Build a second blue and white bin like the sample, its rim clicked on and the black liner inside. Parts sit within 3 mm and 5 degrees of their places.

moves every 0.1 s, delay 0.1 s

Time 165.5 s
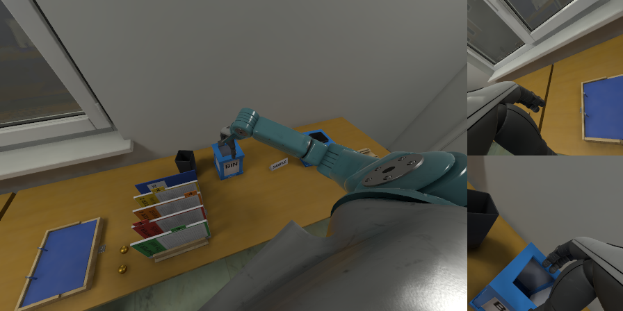C547 R496623382500600499459500591076t515501625i521592625m504592625e571584327 L370594249500600500584500446096t515512623i521394624m504394625e403590180 E461547

R496501509
R498501506
hold
hold
hold
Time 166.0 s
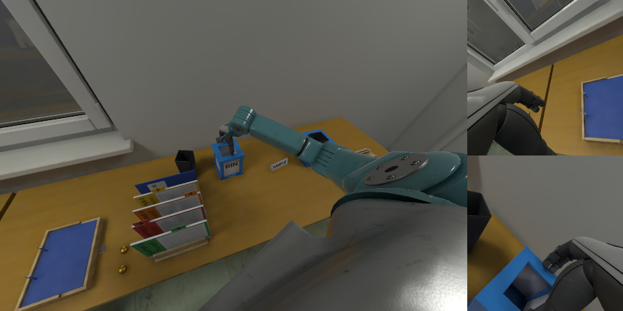C547 R495624385500600500459500591076t515501625i521592625m504592625e569584328 L370594249500600500584500446096t515512623i521394624m504394625e403590180 E461547

hold
R500503500
R500506500
R500508500
R500508500
R500508500
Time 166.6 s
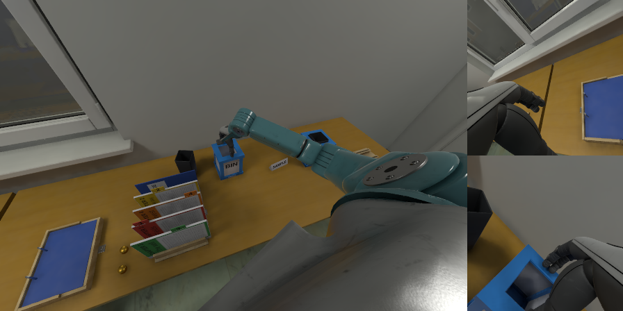C547 R495626385500600501459499591076t515501624i521592625m504591625e569585328 L370594249500600500584500446096t515512623i521394624m504394625e403590180 E461547

R500511500
R500513499
R501515499m500503501
hold
Rt501503500
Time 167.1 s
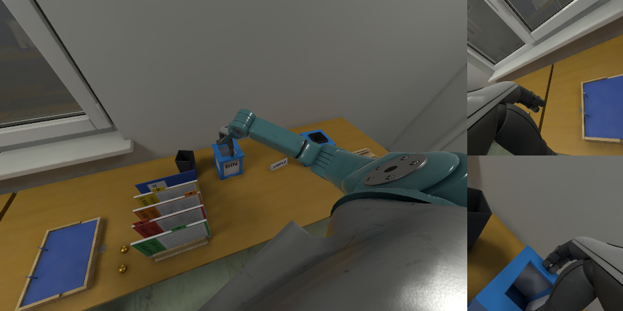C547 R495626386499600501459499591077t514499624i521592625m504590624e569585328 L370594249500600500584500446096t515512623i521394624m504394625e403590180 E461547

Rt501504500m501504501
Rm501505502
R501514498t501505501
Rt501505501m501505502
Rt501507501i500497500m500499501
R501509499t501512500i500491500m500492500
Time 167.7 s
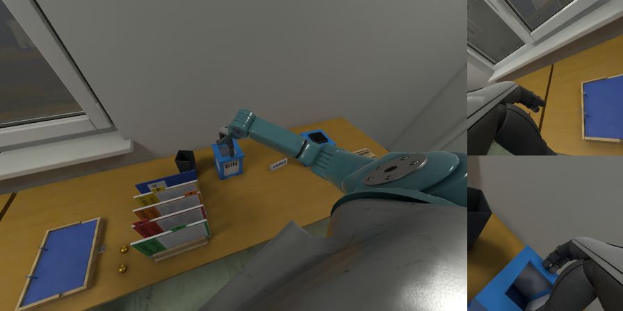C547 R495626386499600501459499591076t515499624i521591625m504590625e569585328 L370594249500600500584500446096t515512623i521394624m504394625e403590180 E461547

R501503498t501514500i500487500m500488500
R502497496t500514500i500488500
R504492492t500513500i500495500m500489500
R507492485t500504500i500495500m500495500
R509497479t500503500m500497500
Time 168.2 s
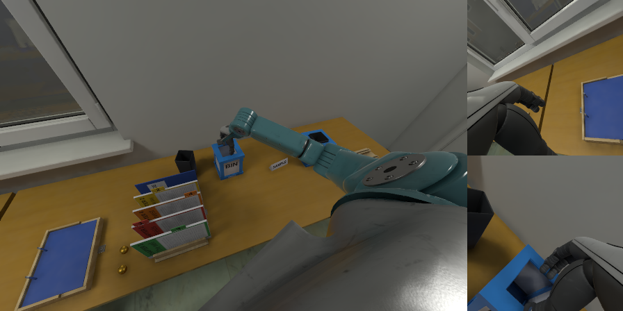C547 R497624382500600500459500591046t515516624i521578625m504576625e572585327 L370594249500600500584500446096t515512623i521394624m504394625e403590180 E461547

R509503479t500499500i500499500m500500501
R507508484t501516498i500490498m500494499
R504511491t500501500i500499500m500499500e508499496
R502512497t500507499i500495499m500497499e503500498
R501508499t499495501i500504501m500502501
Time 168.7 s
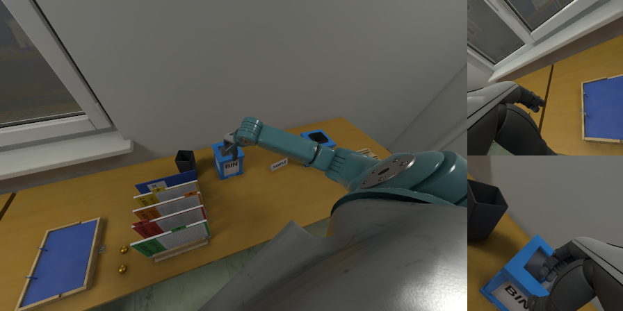C547 R500628375500600500459499591035t515522624i521572625m504573625e578585324 L370594249500600500584500446096t515512623i521394624m504394625e403590180 E461547

hold
Ri500504501
Rm500501500
Rt500504500i500497500m500496500
Rt500506500i500494500m500494500
hold
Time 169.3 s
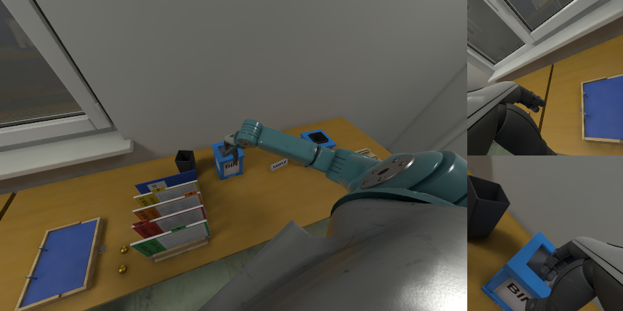C547 R500628375500600500459500591037t515521624i521573626m504573626e578585324 L370594249500600500584500446096t515512623i521394624m504394625e403590180 E461547

Rt500505500i500494500m500494500
Rt500504500i500494500m500494500
Rt500504500i500494500m500494500
Rt500504500i500494500m500494500
Rt500505500i500499500m500499500
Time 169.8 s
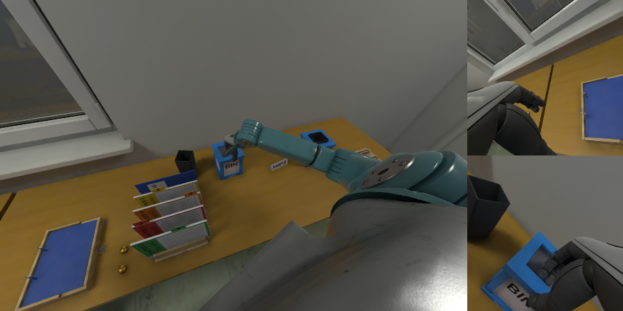C547 R500628375500600500459500591021t515528625i521565626m504564626e578585324 L370594249500600500584500446096t515512623i521394624m504394625e403590180 E461547

Rt500503499i500497499m500498499
Rt501508498i500494498m500497498
Rt501512496i499490497m500494497
Rt501512496
R500500500t501513496i499490497m500494498
Ri500490497
hold
R500499501
R499497502
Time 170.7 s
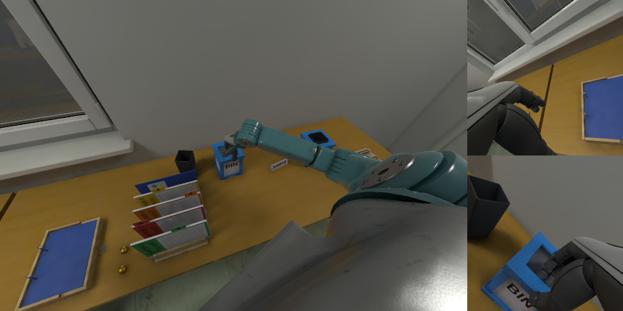C547 R500628375500600500459500591019t515529624i521563626m504563625e577585324 L370594249500600500584500446096t515512623i521394624m504394625e403590180 E461547

R499496502
R499496502
hold
hold
hold
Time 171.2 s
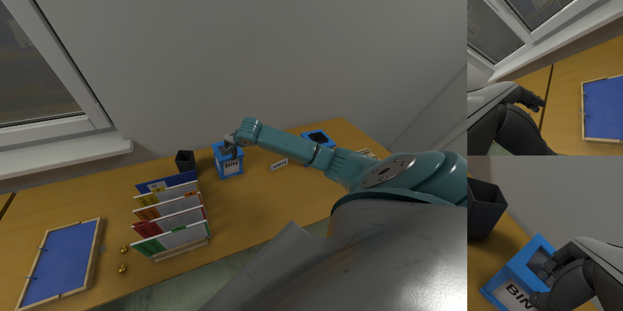C547 R499628376500600500459500591019t515529624i521563626m504563626e577585324 L370594249500600500584500446096t515512623i521394624m504394625e403590180 E461547

R500501498t500507499i500495499m500497499
R501503497t501500500i500499500m500499500
R501503497t500499500i500501500m500501500
Rt500499500i500502500m500502500
Rt500499500i500503500m500503500
R500500500t500498500i500503500m500503500
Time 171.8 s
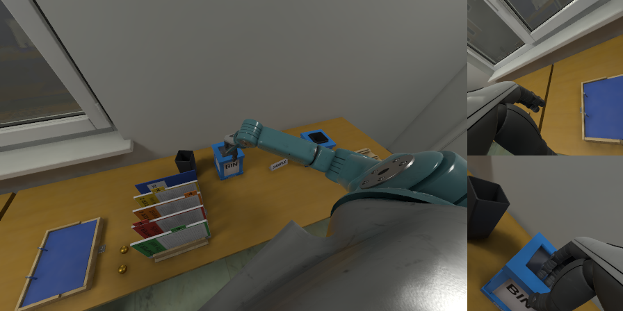C547 R500628375500600500459500591023t515527625i521565626m504564626e577585324 L370594249500600500584500446096t515512623i521394624m504394625e403590180 E461547

R500495500t500492500i500509500m500509500
R500488500t500487500i500513500m500514500
R500476500t500484500i500516500m500517500
R498468500t500483500i500517500m500517500
R491470500500502500500t500486499i500514499m501514499
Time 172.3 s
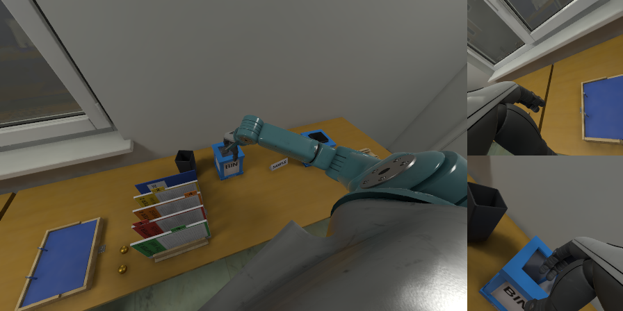C547 R500621375500600501459499591055t515512625i521581626m504582626e577583326 L370594249500600500584500446096t515512623i521394624m504394625e403590180 E461547

R482479500500505500500
R468489500500509500500t500496500
R457496500499512500500i500501500m500501500
R448499500500515500500
R442500501500516499500
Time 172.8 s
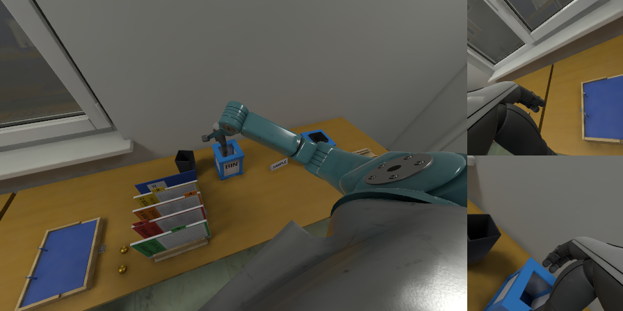C547 R484613375499600500473500596077t515500624i521593625m504593625e555587330 L370594249500600500584500446096t515512623i521394624m504394625e403590180 E461547

R441500500500516500500
R443500500501515500500
R452500500501513500500
R461499499501511500500
R474500499501508500500
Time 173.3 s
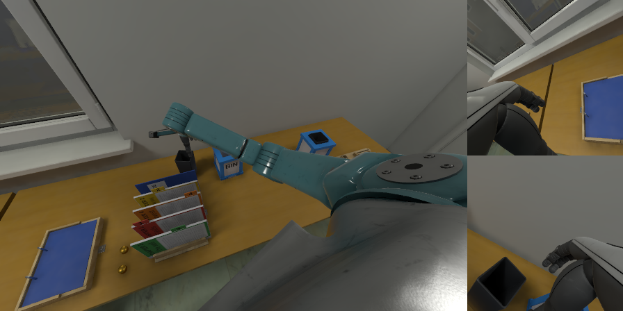C547 R456613375500600500499500600077t515500625i521593625m504593625e522582327 L370594249500600500584500446096t515512623i521394624m504394625e404590180 E461547

R484500500500504501500
R493500501500502501500
hold
hold
hold
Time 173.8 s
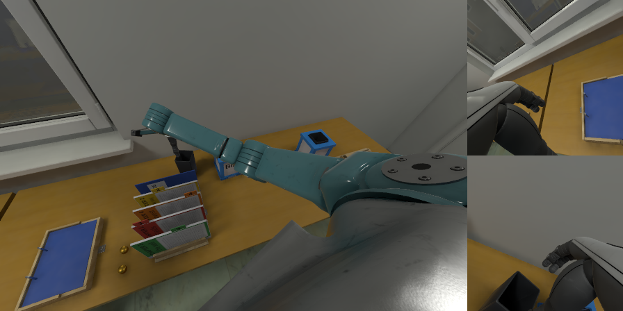C547 R450613375500600500506500600077t515500625i521593625m504593625e516580325 L370594249500600500584500446096t515512623i521394624m504394625e403590180 E461547

hold
R500501500
hold
R500501500
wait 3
Ri499501500m500499500
Rt500497500i498504500m500486497
Rt500493500i496508500m500467484
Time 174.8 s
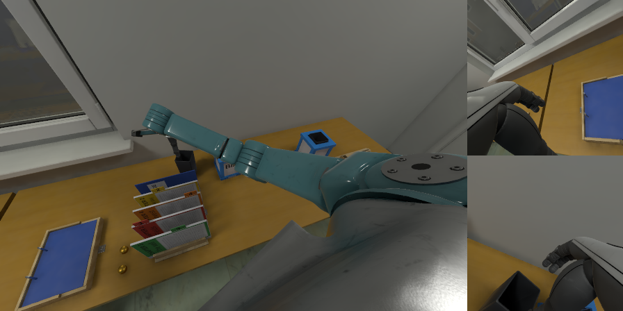C547 R450614375500600500506500600077t515500625i521593625m504592625e516581325 L370594249500600500584500446096t515512623i521394624m504394625e403590180 E461547

Rt500490499i495510499m501457463
Rt500491498i496508498m502468459
hold
hold
Rm500499493
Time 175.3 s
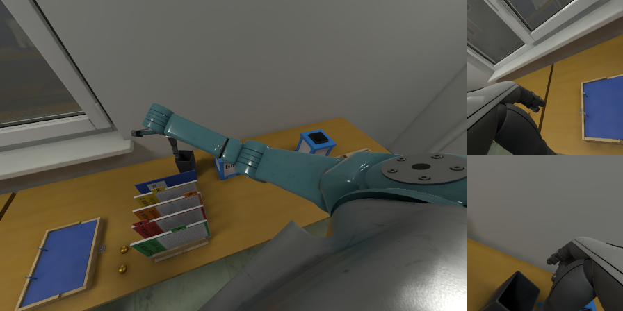C547 R450614375500600500506500600070t515489623i515602625m506544580e516581325 L370594249500600500584500446096t515512623i521394624m504394625e403590180 E461547

hold
Rm500500496
hold
Rt501508502i500498501
R500504500t501511502i500495501
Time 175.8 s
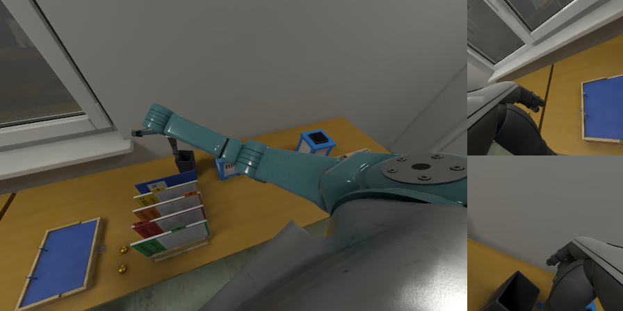C547 R450614375500600500506500600068t515490623i515601625m506544574e516581325 L370594249500600500584500446096t515512623i521394624m504394625e403590180 E461547

R500508500t500510501i500496500
R500515500t500506500i500497499e503503500
R500521500i500497500
R500523500t500503500
R500521499t500501500i500497500
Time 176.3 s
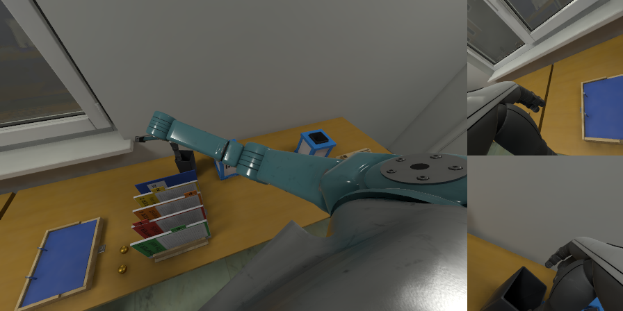C547 R450622375500600500506500600053t515501624i515595626m506544574e517582324 L370594249500600500584500446096t515512623i521394624m504394625e403590180 E461547

R500516500
R500512500
R500506500
R500502500
hold
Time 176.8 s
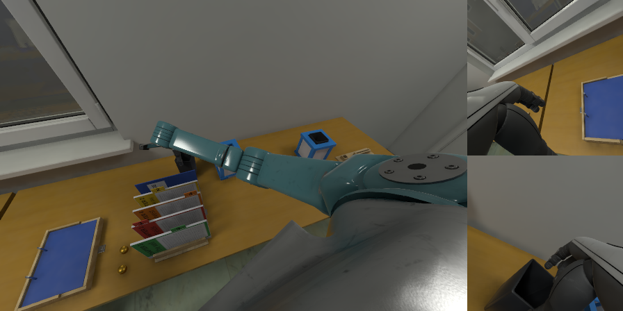C547 R450627375500600500506500600052t515501624i515592625m506544574e517584323 L370594249500600500584500446096t515512623i521394624m504394625e403590180 E461547

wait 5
R499500500
hold
hold
hold
Rt500506500i500495500
hold
Rt500506500i500495500
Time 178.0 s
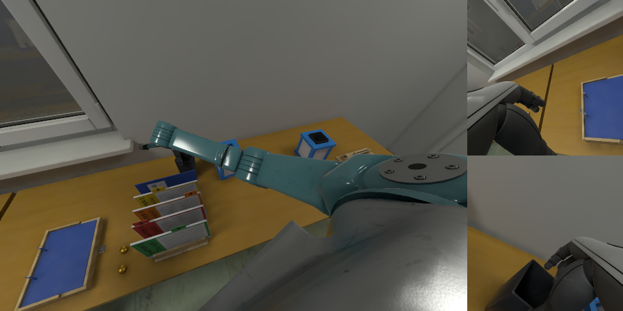C547 R450627375500600500506500600046t515505624i515589625m506544574e517584323 L370594249500600500584500446096t515512623i521394624m504394625e403590180 E461547

Rt500505500i500495500
Rt500505500i500495500
Rt499500500i500499500
Rt500504500i500496500
Rt500509500i500491500m500500497
Rt501513500i501487500
Rm500500497
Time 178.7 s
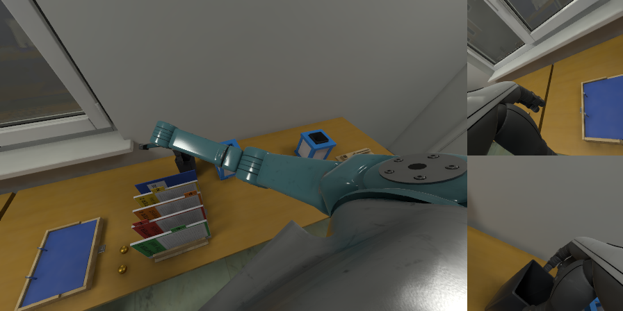C547 R450627375500600500506500600040t515509624i515585625m506544572e517584323 L370594249500600500584500446096t515512623i521394624m504394625e403590180 E461547

Rt501512499i501487499m500500497
Rm500500497
R500497500m500500497
R500490499
R500479500t500513499m500500497
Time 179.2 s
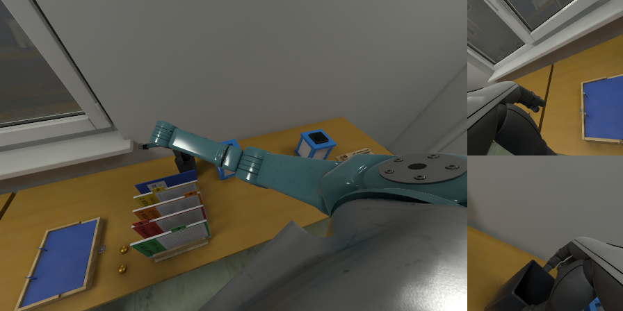C547 R450625375500600500506500600040t516509624i516584625m506544568e517583323 L370594249500600500584500446096t515512623i521394624m504394625e403590180 E461547

R501466500
R501452500m500500497
R502441501500499500500
R508440502500497500500m500501498e502478516
R519445504500495499500e513482519
